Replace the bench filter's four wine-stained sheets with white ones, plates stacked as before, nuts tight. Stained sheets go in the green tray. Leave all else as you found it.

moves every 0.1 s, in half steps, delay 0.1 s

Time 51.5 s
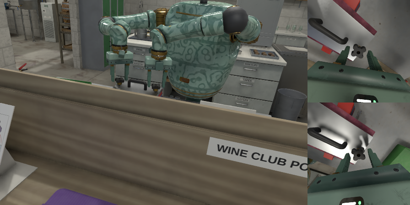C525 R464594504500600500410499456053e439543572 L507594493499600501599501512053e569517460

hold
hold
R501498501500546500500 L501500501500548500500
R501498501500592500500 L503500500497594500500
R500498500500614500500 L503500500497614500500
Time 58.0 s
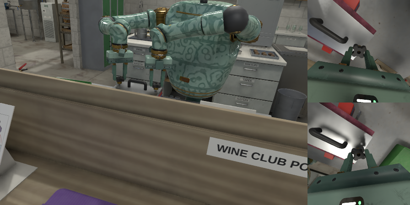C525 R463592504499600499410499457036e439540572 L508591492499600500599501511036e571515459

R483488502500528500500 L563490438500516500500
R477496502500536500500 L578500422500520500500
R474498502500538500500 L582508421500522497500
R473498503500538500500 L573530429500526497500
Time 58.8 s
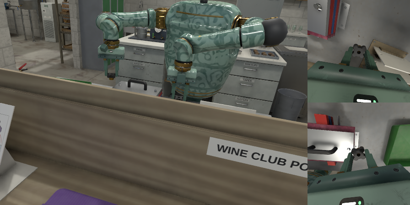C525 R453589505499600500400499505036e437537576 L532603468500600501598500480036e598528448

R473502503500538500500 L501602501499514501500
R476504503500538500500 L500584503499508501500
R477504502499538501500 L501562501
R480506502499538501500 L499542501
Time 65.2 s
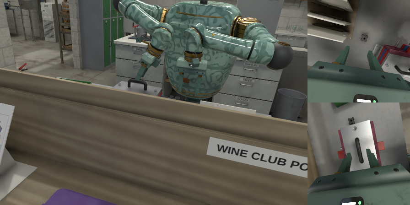C525 R487589497460591512529500596045e463513540 L539587466500600500404500528055e609542448

R487532507
R491526505
R494514503
hold
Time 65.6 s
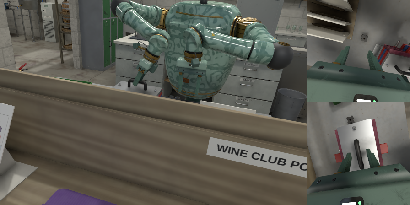C525 R485594498460591512529500596045e461517540 L539587466500600500404500528055e609542448

hold
R500498503500498500460
R500498503500498500460
R501500501500500500472
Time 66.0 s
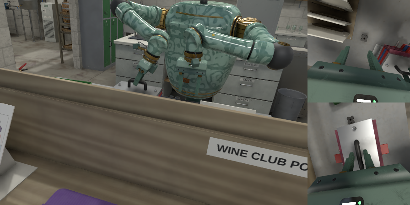C525 R484594498460591512528500596013e460517541 L539587466500600500404500528055e609542448

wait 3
R500496500
R500480500
R500462500
R500450500
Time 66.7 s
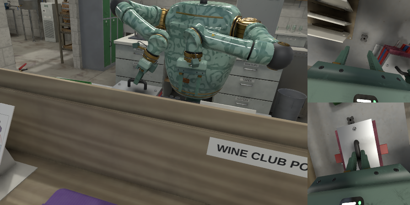C525 R484591498460591512529500596014e461515541 L539588466500600500404500528055e609542448

R503450500
R503466500
R503484500
hold
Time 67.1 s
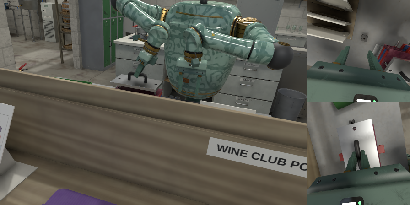C525 R484585498460591512529500596014e461511542 L539587466500600500404500528055e609542448

hold
R496494493499492501500
R488496484499484501500
R480496472500476500500
R473496465500470500500
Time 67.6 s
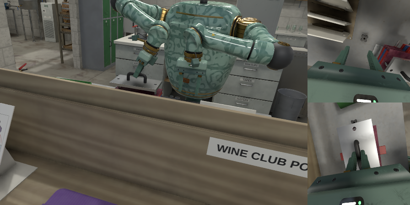C525 R482585496459591508521501598014e459513543 L539587466500600500404500528055e609542448

R472496461500464500500
R470496459500462500500
R469496458500462500500
R469496458499462501500
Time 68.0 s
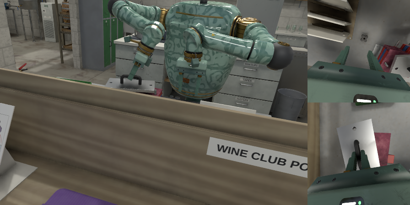C525 R477586489459591499498500600014e456518544 L539587466500600500404500528055e609542448

R470496459499460501500
R472496458499460501500
R472496458499462501500
R472496458500462500500
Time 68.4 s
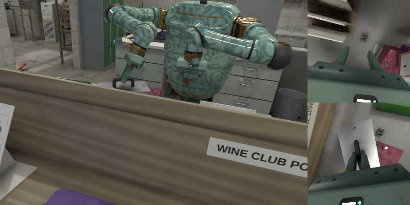C525 R470586480460591487470501595014e453526547 L539587466500600500404500528055e609542448

R472494458500462500500
R470494459499462501500
R472494461499462501500
R473494459499460501500
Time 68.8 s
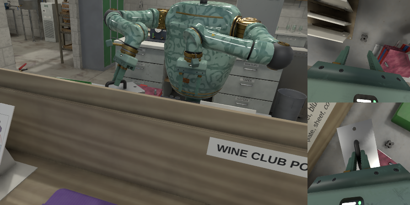C525 R462587470466591475442500581014e451533549 L539587466500600500404500528055e609542448

R473494459499460501500
R473494459499460501500
R473494459499462501500
R474496461499462501500
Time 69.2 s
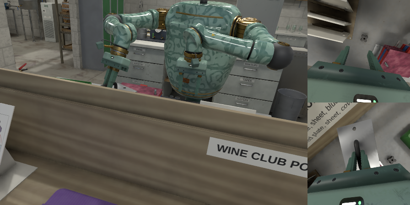C525 R456587461474591467421500561014e451538549 L539587466500600500404500528055e609542448

R479498463500462500500
R481504465499462499500
R483522470497468500500
R483544473497478500500
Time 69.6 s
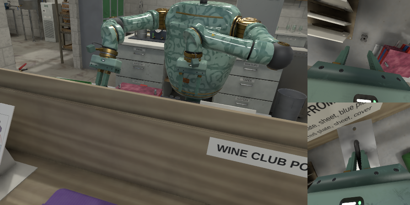C525 R450590453485591461407500536014e454542546 L539587466500600500404500528055e609542448

R489572483499488501500
R499594493
R504600502
R504590502
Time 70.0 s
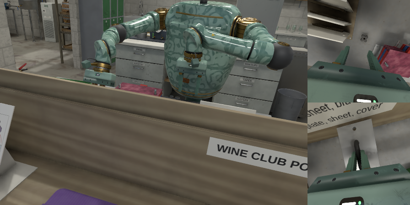C525 R448608450487591460404499529014e458552544 L539588466500600500404500528055e609542448

R504566502
R506544500
R506524500499500499500
R504516502
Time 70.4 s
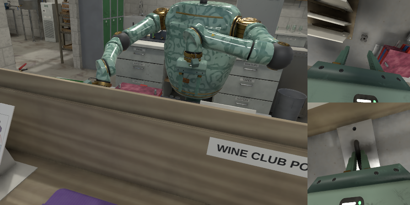C525 R448622450487591460404499529014e462558543 L539587466500600500404500528055e609542448

hold
R503500500500500500526
hold
hold
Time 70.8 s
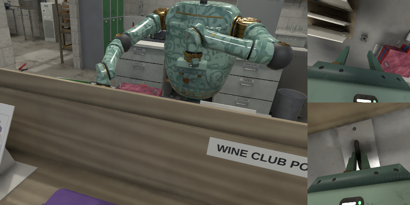C525 R448624450488591460404500529031e463559542 L539587466500600500404500528055e609542448

hold
R498498504
R501482510e481486515
R502460523499500501500
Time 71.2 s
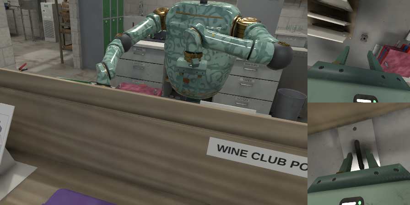C525 R448623451488591460404500529040e462558544 L539588466500600500404500528055e609542448

R499438542497494508500
R492426562494488514500
R485420577489484521500
R482420583488482525500
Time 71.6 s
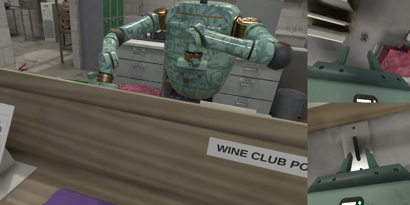C525 R447610460483588456403494524040e447552558 L539587466500600500404500528055e609542448

R480422584489482527500
R479422586491480528500
R479428588489478529500
R481440591488478531474
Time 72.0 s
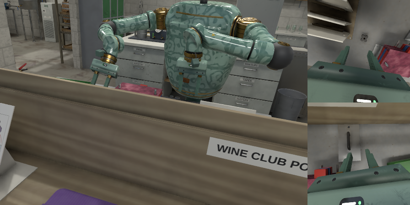C525 R443594478473579446404475512040e437545579 L539587466500600500404500528055e609542448

R483460587486478529500
R487480580486478529500
R492498570488478531500
R498510565488480531500
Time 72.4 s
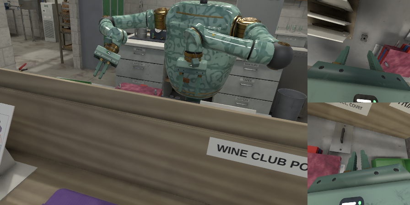C525 R440587495466567434410456501014e435544601 L539587466500600500404500528055e609542448

R499522564485480531500
R499530564485478531500
R501536565485478531500
R502538564485478531500
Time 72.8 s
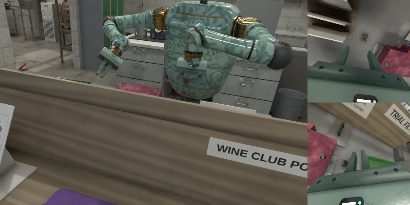C525 R440592509464552423424436493014e438546619 L539587466500600500404500528055e609542448

R502540564488478531500
R504540562486478532500
R505538561485478531500
R509536557485478531500
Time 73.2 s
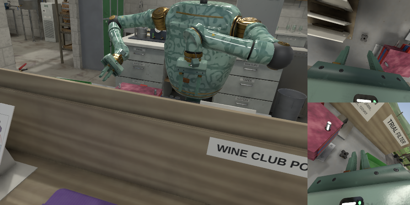C525 R441601522467536413441420489014e443546632 L539587466500600500404500528055e609542448

R518528549486478532500
R533520538486478532500
R554510523486478532500
R573502511485478531500
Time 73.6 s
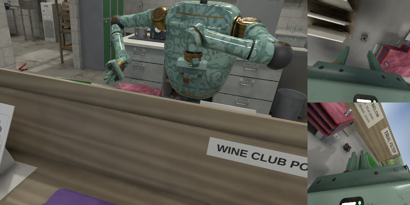C525 R445607531473523406460409489014e444546635 L539587466500600500404500528055e609542448

R592492496485478531500
R605484484485478531500e498540472
R605482478486478529500
R597482478488480528500
